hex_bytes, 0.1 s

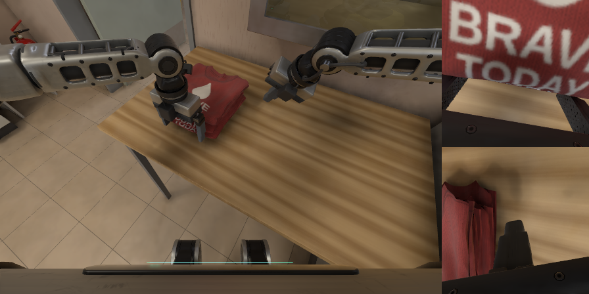R 138 360 418, -32 85 40, 87 44 -23, 0. L -105 396 329, 0 100 0, 87 0 -49, 110. Base. Head 0 56. Camera 1176, 0 83 56, 100 0 0

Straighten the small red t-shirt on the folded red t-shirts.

81982283381A801814FFF800800800800800800000800800800800800
